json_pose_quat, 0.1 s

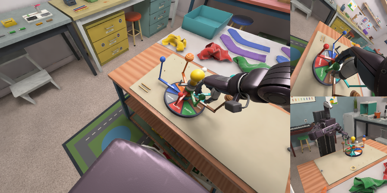R 396 -2 178, 0 0 -100, 53 85 0, 28, tips 12 19 105, 20 60 106, 5 60 106, -8 34 52, -18 34 47. Base. Camera 107 39 508, 43 32 -85, 59 -80 0
{"arm": {"position": [0.396, -0.002, 0.178], "rotation": [0.001, -0.275, -0.961, -0.001], "gripper": 0.028, "thumb": [0.012, 0.019, 0.105], "index": [0.020, 0.060, 0.106], "middle": [0.005, 0.060, 0.106], "ring": [-0.008, 0.034, 0.052], "little": [-0.018, 0.034, 0.047]}, "base": [0.000, 0.000, 0.000]}

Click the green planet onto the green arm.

{"arm": {"position": [0.396, -0.001, 0.191], "gripper": 0.016, "thumb": [0.012, 0.026, 0.105], "index": [0.019, 0.054, 0.106], "middle": [0.005, 0.054, 0.106], "ring": [-0.009, 0.034, 0.055], "little": [-0.017, 0.032, 0.050]}}
